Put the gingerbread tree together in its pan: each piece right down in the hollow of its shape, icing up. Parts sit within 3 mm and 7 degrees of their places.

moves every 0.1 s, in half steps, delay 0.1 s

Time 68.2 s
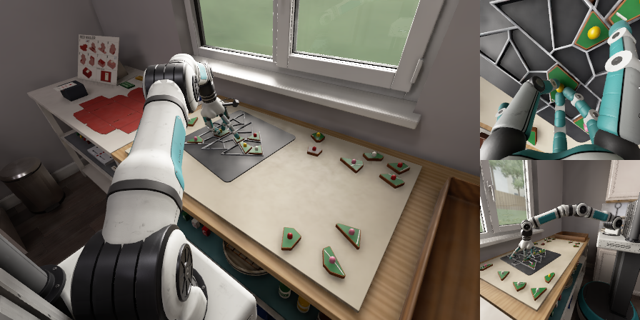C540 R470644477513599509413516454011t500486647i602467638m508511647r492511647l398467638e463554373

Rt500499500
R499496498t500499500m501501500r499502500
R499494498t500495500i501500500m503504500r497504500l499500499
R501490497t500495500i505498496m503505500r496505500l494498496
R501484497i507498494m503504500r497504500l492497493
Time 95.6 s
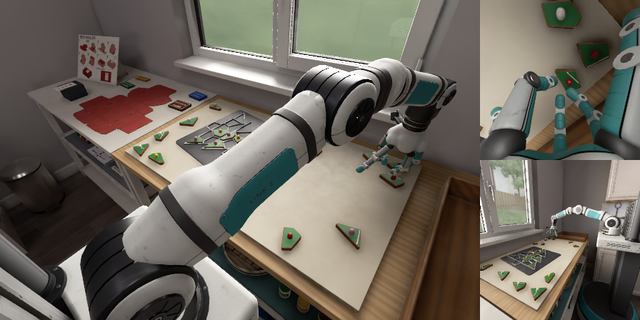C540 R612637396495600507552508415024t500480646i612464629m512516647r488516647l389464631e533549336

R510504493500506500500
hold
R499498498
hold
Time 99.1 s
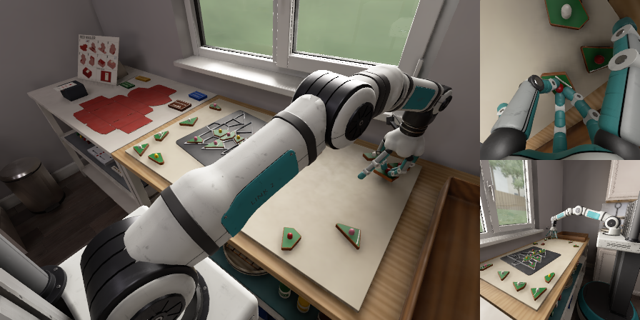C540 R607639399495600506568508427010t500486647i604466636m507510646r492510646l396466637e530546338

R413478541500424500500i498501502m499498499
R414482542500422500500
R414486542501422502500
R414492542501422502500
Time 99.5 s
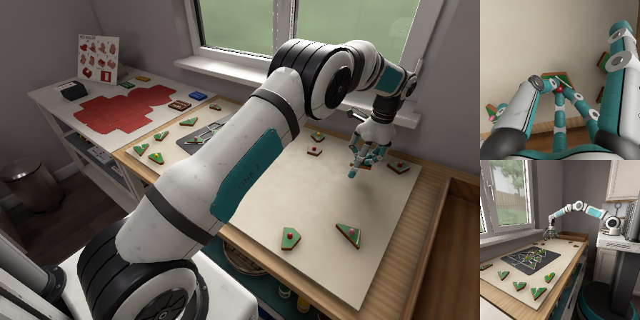C540 R588635408493600502597507477010t500486647i602467638m507510646r492510646l396466637e521537342

R413496541500422500500
R413496541500424500500
R413498541499424503500
R414498542501422502500
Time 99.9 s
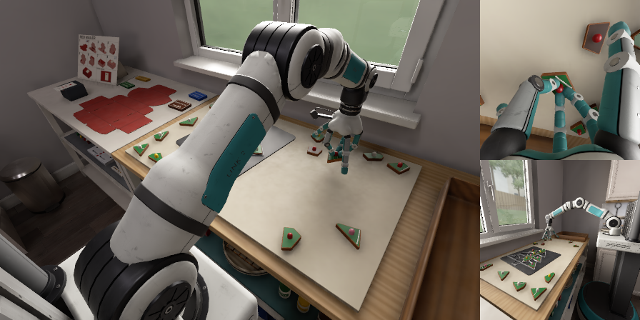C540 R569634418493600497594508534010t500486647i601467638m507510646r492510646l396466637e512533347

R414498542500422500500
R413496541500424500500
R415496540500424500500
R415498540501422502500
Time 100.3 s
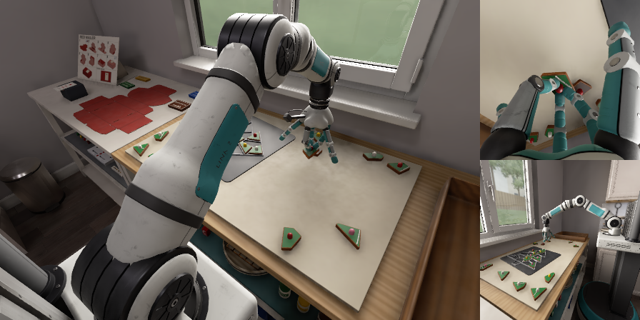C540 R553634426495600494564508576010t500486647i601467638m507510646r492510646l396466637e505531351

R413498541501422502500
R413498541500424500500
R415498540500424500500
R415498540501422502500
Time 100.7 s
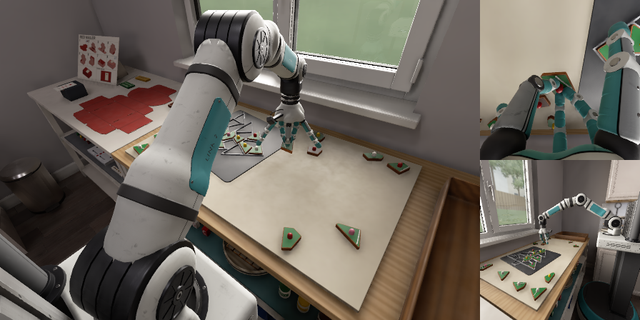C540 R534634436499600492510508599010t500486647i601467638m507510646r492510646l396466637e495530356

R415498540501422502500
R415498540500424500500
R413498541502424499500
R413496541503422501500
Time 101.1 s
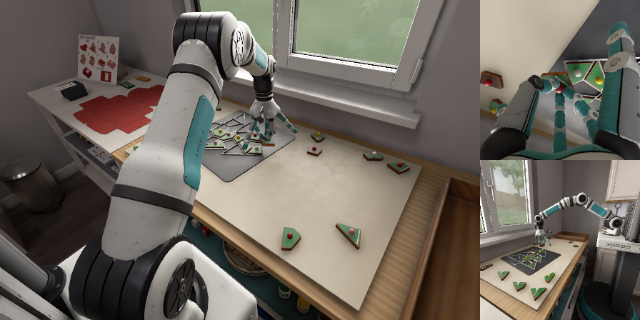C540 R512634447504600493447508584010t500486647i601467638m507510646r492510646l396466637e483531361

R415496540501422502500m498498498r502498499l498500498
R415498540500422500500
R415498540500422500500
R415498540500424500500
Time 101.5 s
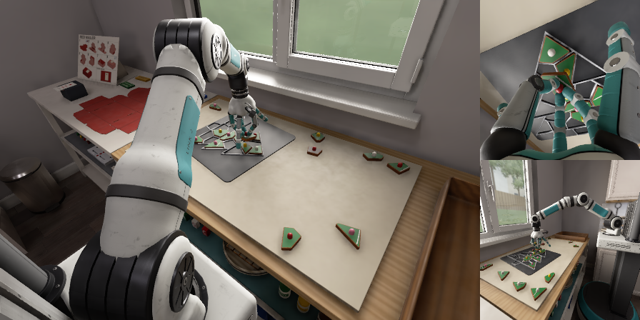C540 R496634455507600496412508547010t500486647i601467638m507510646r492510646l397466638e477533364

R415496540503424501500
R414498538501422502500
R415496540500422500500
R418498538502426499500
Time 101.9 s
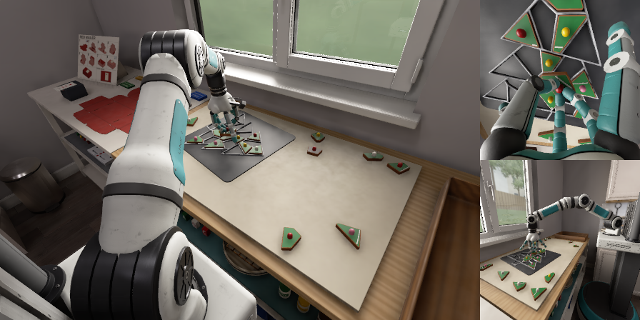C540 R474634466508600501402508482010t500486647i601467638m507510646r492510646l398467639e466541368

R425502534503432501500
R436508529501442502500
R450514521501456502500
R467516515501468502500
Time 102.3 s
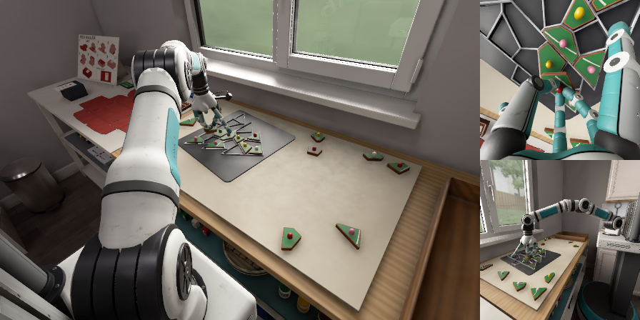C540 R460635473506600504419508442010t500486647i601467638m507510646r492510646l398467639e461547371

R481514507500482500500
R492510502500492500500
hold
R500500496
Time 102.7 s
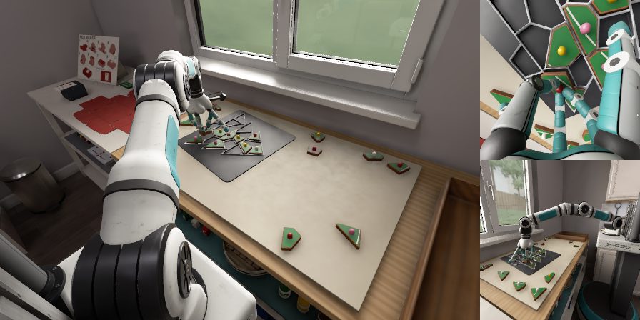C540 R455639476505600505430507429010t500486647i601467639m507510646r492510646l398467639e459553373

hold
hold
R501496497
hold
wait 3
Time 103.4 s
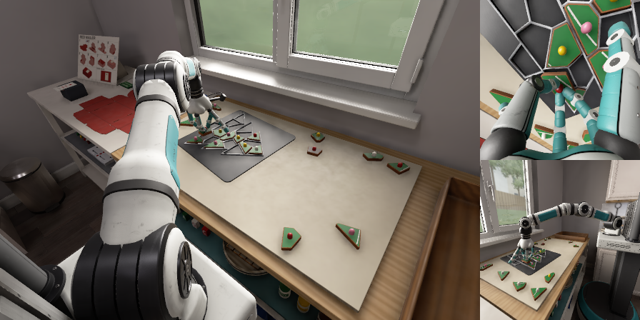C540 R455639475505600505430507429010t500486647i601467639m507510646r492510646l398467639e459553373

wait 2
Rt500504498m498498499
R502496495
hold
R503496496
hold
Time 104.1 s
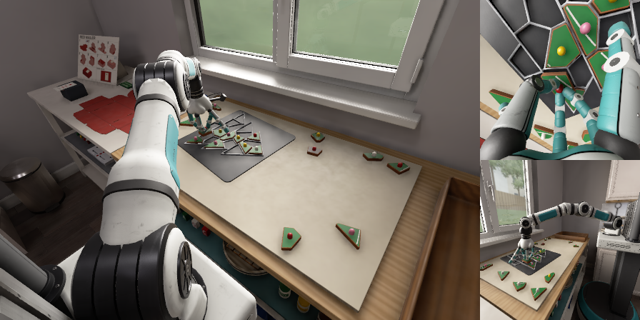C540 R455639475505600505430507429010t500486646i601467639m507510646r492511646l398467639e459552373

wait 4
R500502496502498499500
R500508496504498500500
R500510496
R500510496
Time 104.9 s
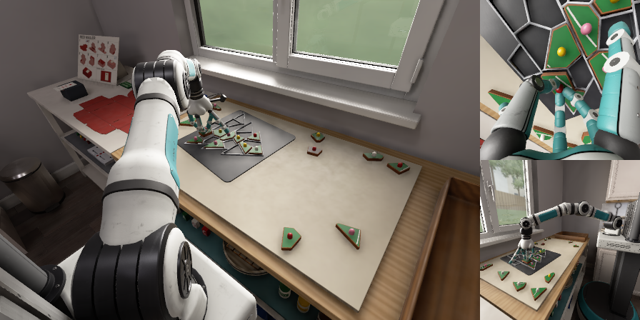C540 R455641475505600507430509429010t500486646i601467639m507510646r492511646l398467639e459551372

R501510497
R501508497
R501506497
R500506496
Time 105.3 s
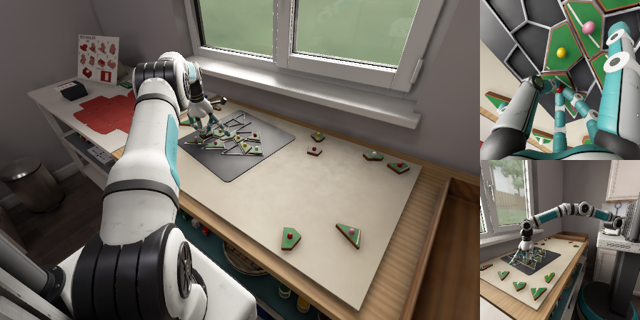C540 R455643475505600507430509429010t500486646i601467639m507510646r492511646l398467639e459552372

R500504496
R501502497
Rt500503499r502496498
hold
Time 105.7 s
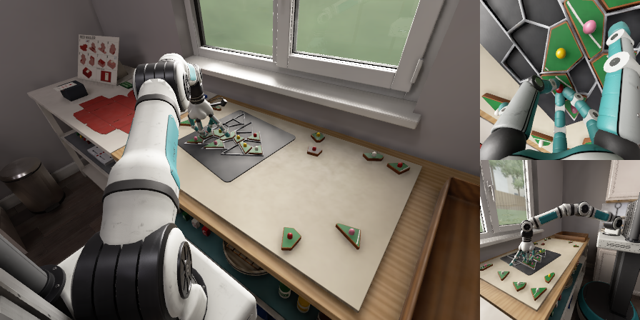C540 R455645475505600507430509429010t500486646i601467639m507510646r492511646l398467639e459553373

hold
Rt500502499m499499499r501499499l498499498
Rt500500499m500501500r500501500l499500500
R500496496t500499500
Rt500499500m501501500r499501500
Rt500499500m501501500r499501500
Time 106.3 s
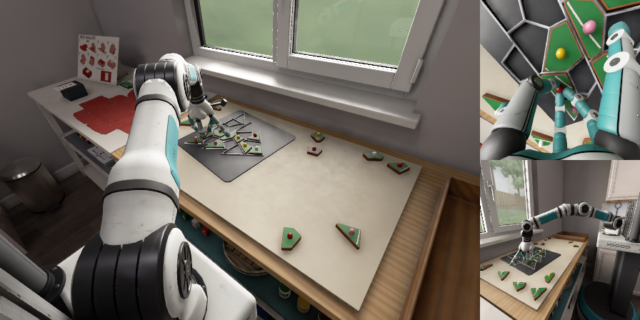C540 R455644475505600507430509429012t500485647i601467639m508511646r492511646l398467639e459552373

R499496498t500498500m501501500r499501500
R499494498t500495500i501500499m503504500r497504500
R501490497i506498496m504505500r497504500l495498496
R501484497i508497493l492497494
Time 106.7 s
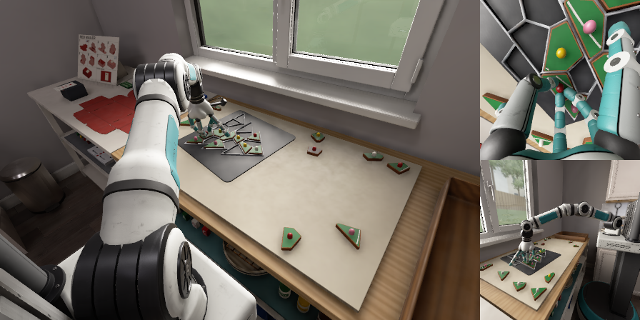C540 R455644475505600507430509429018t500481647i602467638m509513646r490514646l398467638e459552373

R503478496i508497493l492497493
R506474495i506498495l494498495
R515474490i504499496
R542476481502504499500l496499496
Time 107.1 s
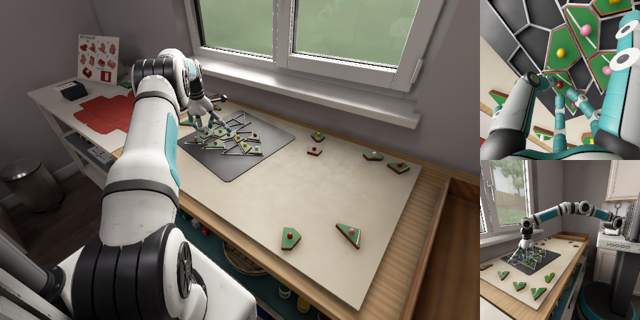C540 R457639474505600507430509429024t500480647i612464630m512517646r489516646l389464631e460549371

R570476470502506499500
R594480460501508497500i504499496
R611486454503508496500i504499496
R619490452503510496500
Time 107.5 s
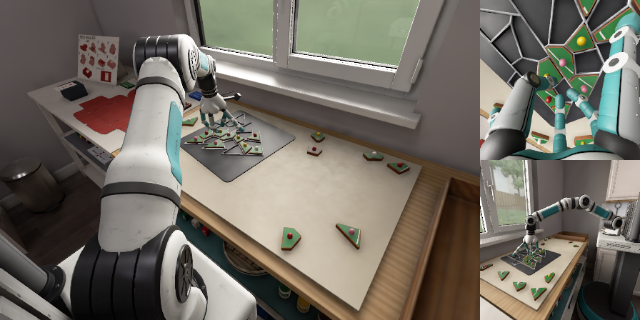C540 R473636468507599508427510432024t500480647i610465632m512517646r489516646l387464629e465540368

R621492451501510497500i504498496
R619496452501510497500i504498496
R619496452503510496500
R619496452503510496500
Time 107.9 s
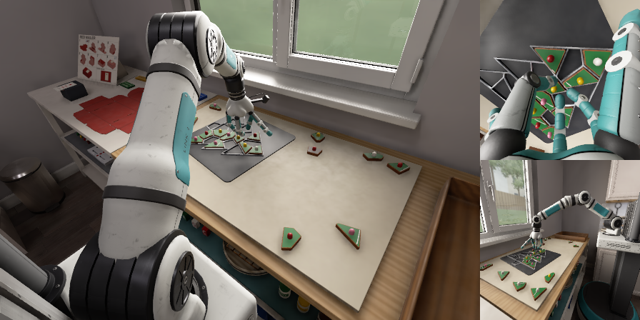C540 R500635458509599509422513438024t500480647i611464631m512517646r489516646l387463629e476530362

R621496451501508497500
R621498451501508497500
R619498452503510496500
R619498452502510495500
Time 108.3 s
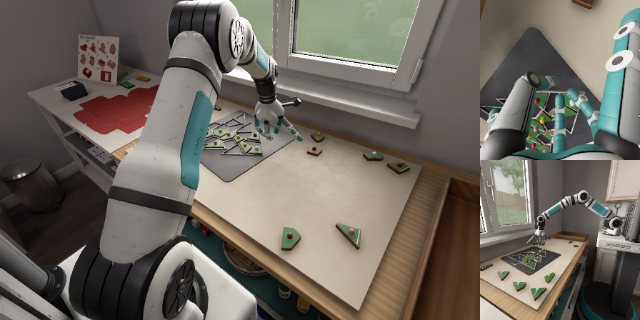C540 R526635448512599510419515444024t500480647i612463630m512517646r489516646l387463629e487526356

R619498452500510496500
R619498452501510497500
R621498451503510496500
R621496451502510495500
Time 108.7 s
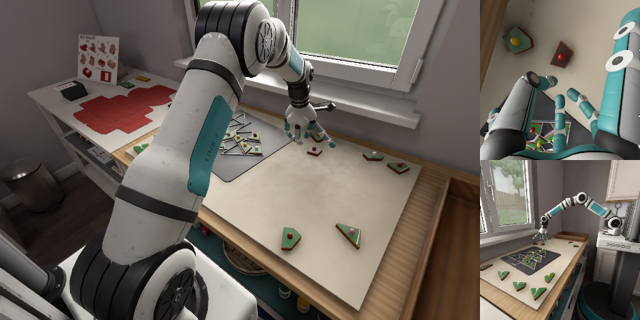C540 R553635438514598510415517451024t500480647i612463630m512517646r489516646l387463629e498527352

R619496452502510495500
R619498452500510496500
R619498452501510497500
R619498452503508496500
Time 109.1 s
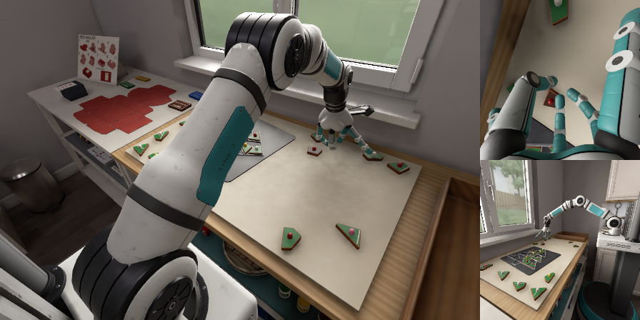C540 R579635427518598509412520457024t500480647i612463630m512517646r489516646l387463629e509531348

R619498452502508495500
R619498452502510495500
R616500454502510495500
R605502459501508497500
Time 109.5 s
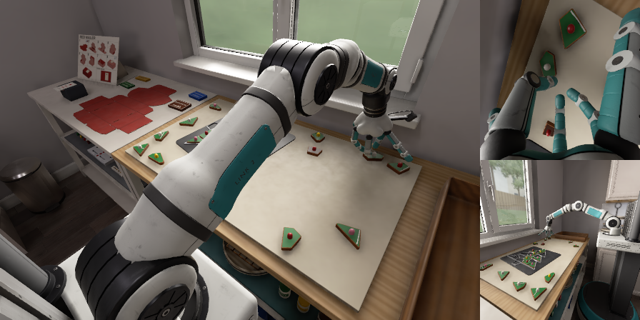C540 R609635416522597509410523464024t500480647i612463630m512517646r489516646l387463629e524544344

R590506465501508497500
R568510471501506497500
R545508479501504497500
R525506487
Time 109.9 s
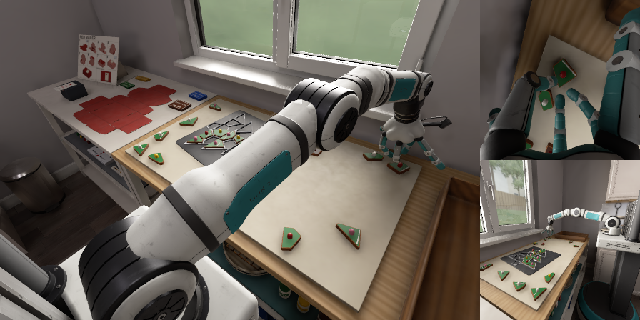C540 R625637410523597508408524469024t500480647i612463630m512517646r489516646l387463629e532558342

R511502494
R504502498
hold
hold
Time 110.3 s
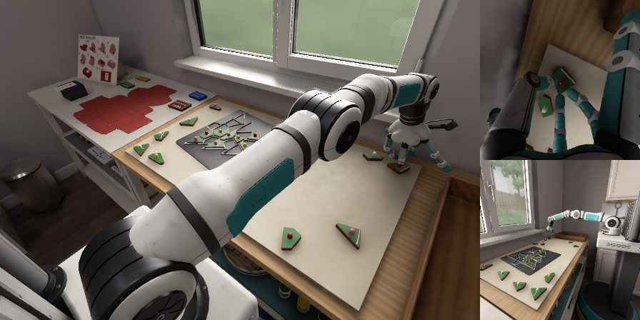C540 R627638409523597508408525469024t500480647i612463630m512517646r489516646l387463629e533561342

hold
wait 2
R495498498
hold
hold
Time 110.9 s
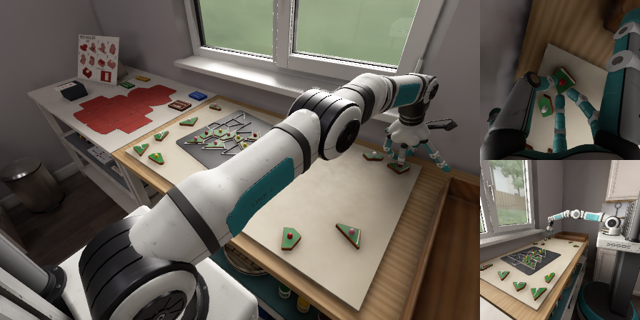C540 R626638409523597508408525469024t500480647i612463630m512517646r489516646l387463629e533560342

hold
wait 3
R499512498t500503500i501500499m498498500r501498500
R501526497t500503499m499499499r501499499l501500501
R501532497t500504498i499501501m499498499r502498499l504501504
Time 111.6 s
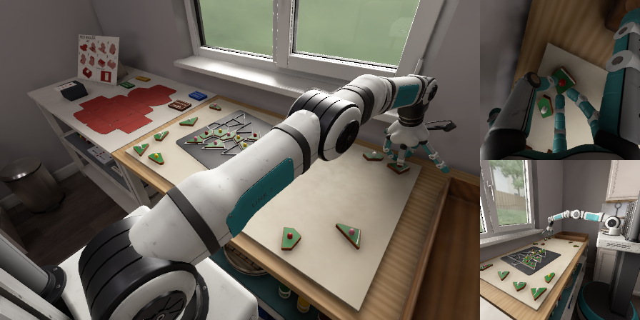C540 R627641409523597508408525469021t500482647i611464631m511516646r489515646l387463629e533562342

R498526496501502497500t500502500i502500498m499498500r501498500l500499500
R496518497t500503501m499497501r502497501l499500499
R497510499500500500500t500503501m498497501
R499506498t500504500m497497500r503496500
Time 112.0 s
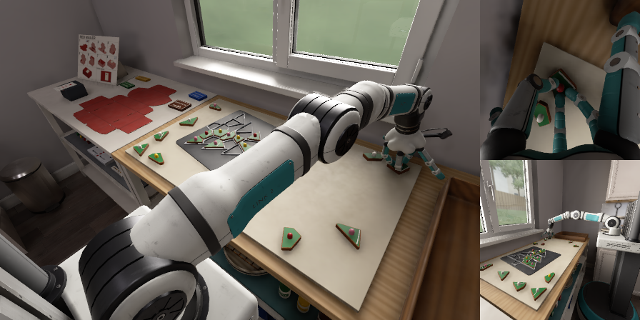C540 R627645409524597508408526470016t500485647i610465632m510513646r491513646l388463630e533562342

Rt500505500m497497500r503496500
Rt500505500m497497500r500500501
Rt500502498i502499497m499499499r501499499l501500501
R498506496t500503497i500499500l505501504
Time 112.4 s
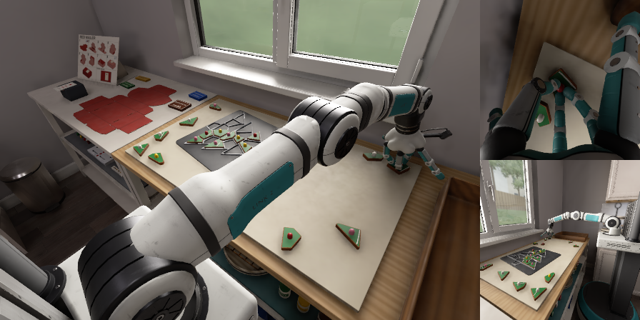C540 R627645409524597508408525469009t500488648i610465632m508511647r492510647l387464629e533564342

Ri499500501m499499498l506502505
R498500496t500503498i499500501l506502505
R498494496l505502504
R493484499500502500500
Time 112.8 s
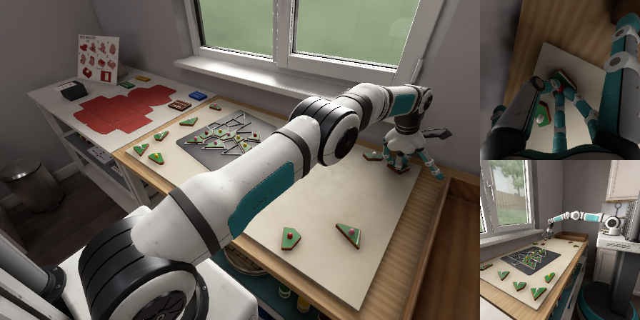C540 R627645409524597508408525469010t500487646i608465633m508511646r492510646l394466634e533564342

R482474500500504500500i498501501l504501503
R458466506500512500500
R431466511500522500500
R406468515500530500500t500502499i496501503l502501501
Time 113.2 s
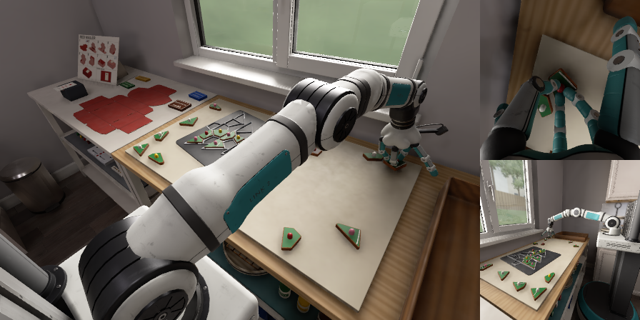C540 R620640411524597506406525476010t500488646i606466635m508511646r492511646l397466637e531556342

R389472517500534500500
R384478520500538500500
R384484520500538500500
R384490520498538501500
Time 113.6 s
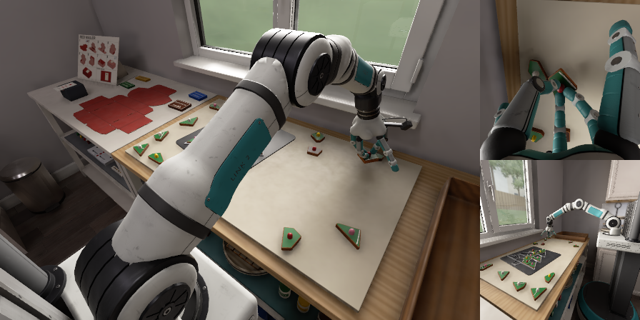C540 R594635415526597499404526505010t500488646i602467638m508511646r492511646l399467638e515533345

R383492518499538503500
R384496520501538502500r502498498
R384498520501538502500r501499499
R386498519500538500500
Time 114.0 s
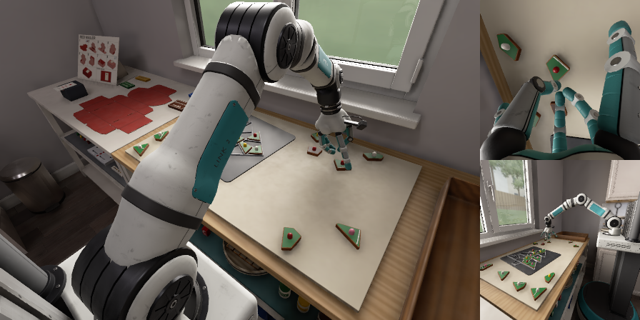C540 R571634419525597493408526529007t500489645i602467638m508510645r493509645l399467638e506527347

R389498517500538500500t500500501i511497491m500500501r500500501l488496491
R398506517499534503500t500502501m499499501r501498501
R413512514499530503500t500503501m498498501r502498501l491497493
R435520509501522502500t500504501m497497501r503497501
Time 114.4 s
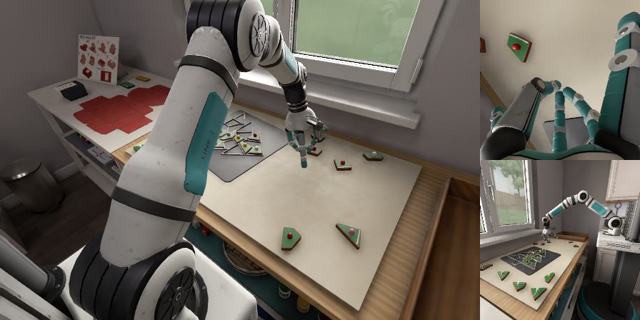C540 R545636424521597486420526554005t500491646i612464630m508510646r493509647l388464630e494525352

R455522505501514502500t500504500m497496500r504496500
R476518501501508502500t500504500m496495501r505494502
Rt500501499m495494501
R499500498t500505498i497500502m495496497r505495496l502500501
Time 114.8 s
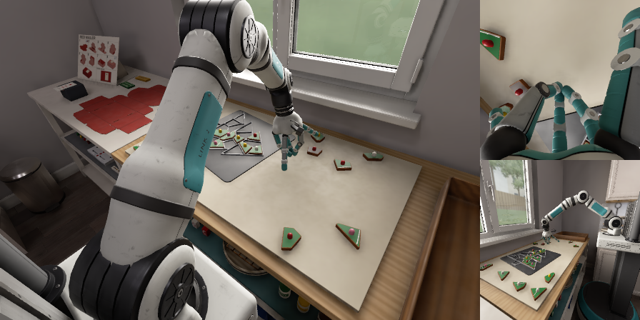C540 R539640425520597485424525560001t500494647i613464629m507507650r494507651l387464629e492526354

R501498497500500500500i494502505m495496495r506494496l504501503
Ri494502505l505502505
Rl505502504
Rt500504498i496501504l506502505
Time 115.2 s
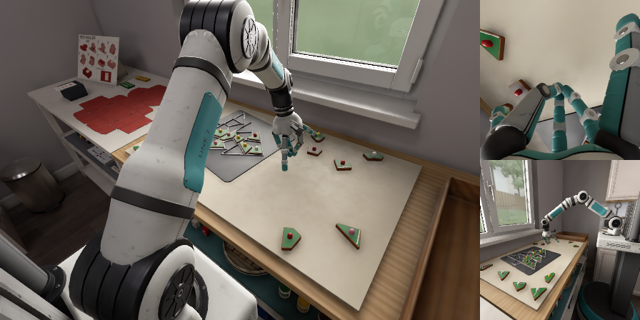C540 R539640425520597485424525560000t500495647i607465634m507507648r494506651l392465633e492526354

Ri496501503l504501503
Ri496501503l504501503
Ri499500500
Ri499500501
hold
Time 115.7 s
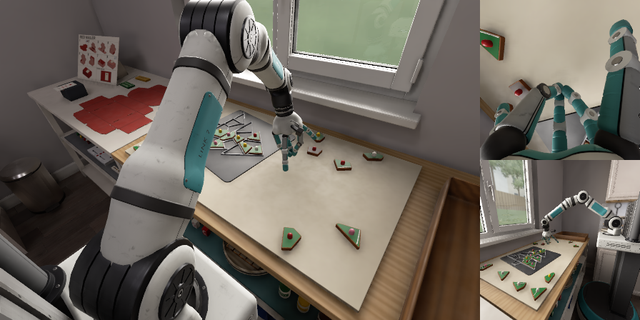C540 R539640425520597485424525560000t500496647i603466637m507507648r494506651l398467638e492526354

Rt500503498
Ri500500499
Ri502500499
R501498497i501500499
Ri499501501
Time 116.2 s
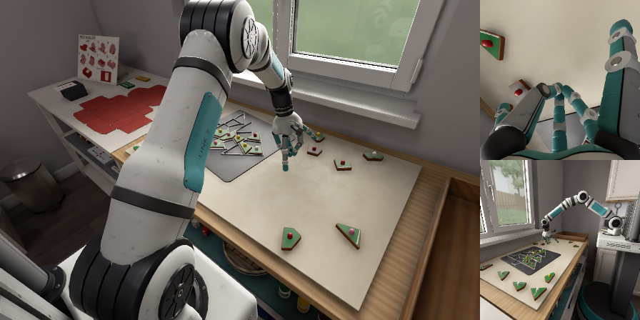C540 R539640425520597485424525560000t500495646i605466636m507507648r494506651l398467638e492526354

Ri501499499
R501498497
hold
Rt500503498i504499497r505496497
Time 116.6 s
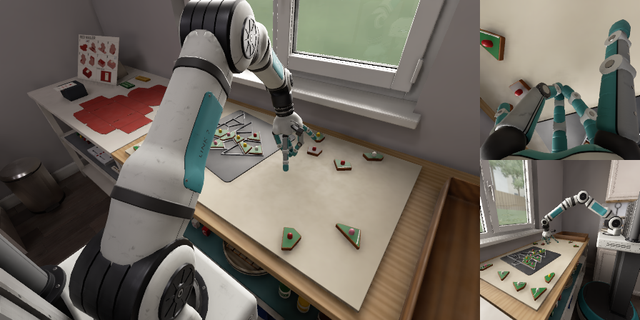C540 R539640425520597485424525560000t500495646i604466637m507507648r494506651l398467638e492526354

R501496497t500498499i504499497m498499497r502499497l498499498
R501494497t500490500i504499497m502505498r497507498l493498494
R501490497t500484501i504499496m505509499r496509496l490497492
R501488497t500486501i504499496m505509500r494512498
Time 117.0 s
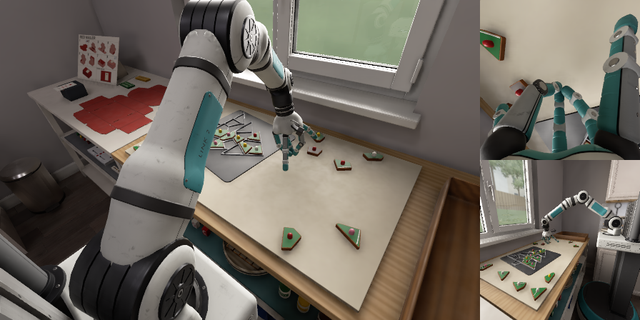C540 R539639425520597485424525560005t500490646i608465634m508508646r493508649l394466635e492526354

R507486496500496500500i505499495r495508499l495498496
R519486497500492500500t500498500
R546486498500480500500
R576488499500464500500r499500500
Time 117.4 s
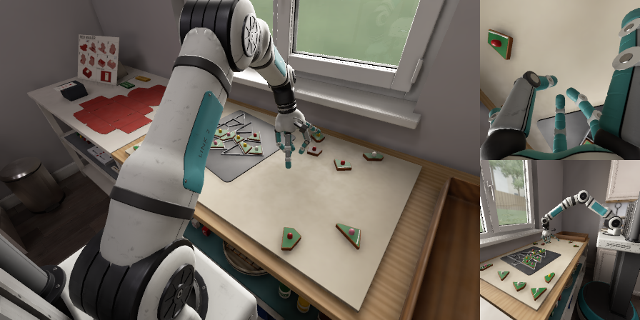C540 R544636425521597486420525554025t500479647i613464629m512516647r488517647l387463629e494525353

R605490498501452502500r500499500
R624492496501444502500
R635494495502438499500
R635496495502438499500
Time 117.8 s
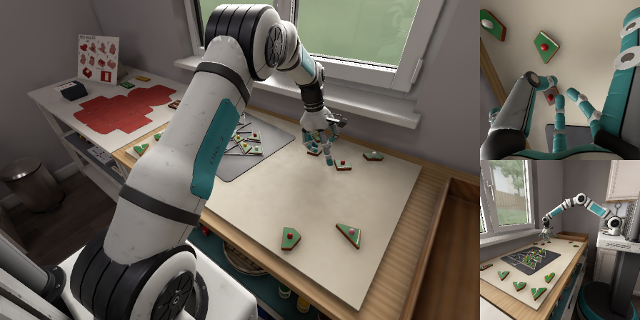C540 R570635425524597496404524517025t500479647i613464629m512516647r488516647l387463629e505530350

R633498496502438499500
R630500498500440500500
R618502497500444500500
R604506496502452499500
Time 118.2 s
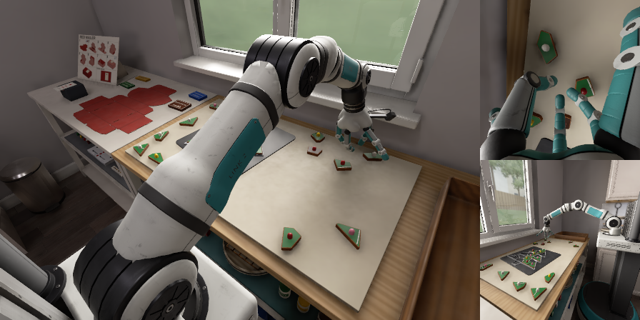C540 R598635425522597506406523474024t500479647i613464629m512516647r488516647l387463629e519544349

R580508497501464497500
R554508499501474497500
R529506499502484499500
R512504498
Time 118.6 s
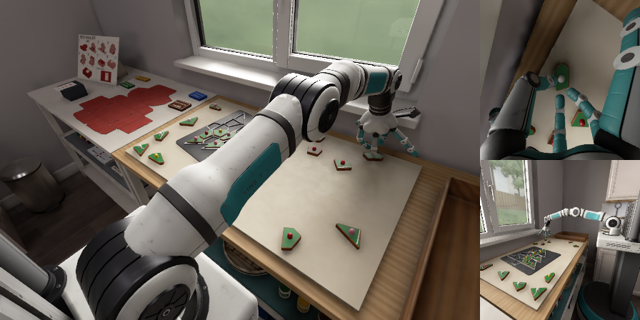C540 R611638425521597511414524455024t500479647i613464629m512516647r488516647l387463629e526557348

R504500498
hold
hold
hold
hold
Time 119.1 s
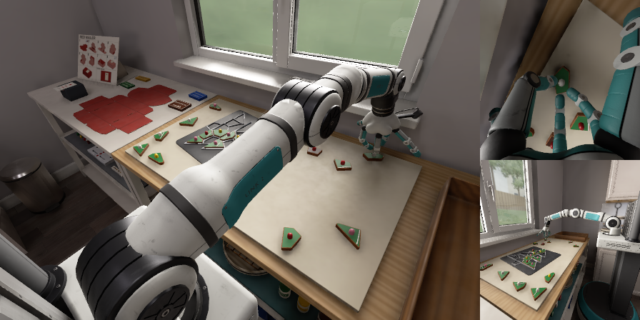C540 R612638425521597511414524455024t500479647i613464629m512516647r488516647l387463629e527558348

hold
R497498499
hold
hold
R498498496
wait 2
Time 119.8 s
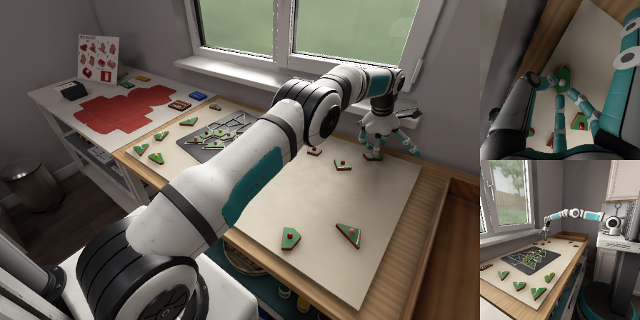C540 R612638425521597511414524455024t500479647i613464629m512516647r488516647l387463629e526558348

hold
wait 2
R499512498t500504500m498498500r502498500
R499526498500498500500t500504498i499500502m498498498r502497498l501501501
R499532498t500501500i500500501m499499500r501499500l500501500
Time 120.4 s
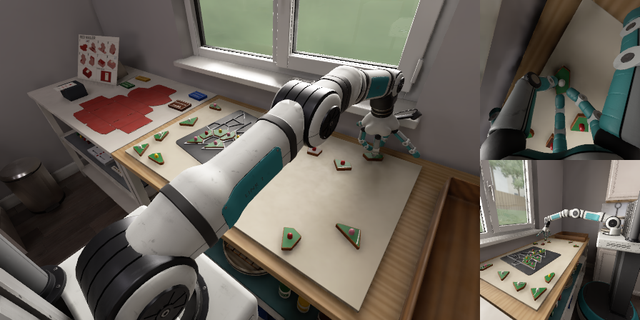C540 R612640425521597511414524455022t500481647i613464629m512515647r489515647l387463629e527558348

R498526496t500501499m499499499r501499499
R498518496t500503499i496501503m499498499r501498499l503501502
R499510498t500502500i499500500m499499500r501498500l499499499
R499506498t500503501i502499498m498498501r502497501
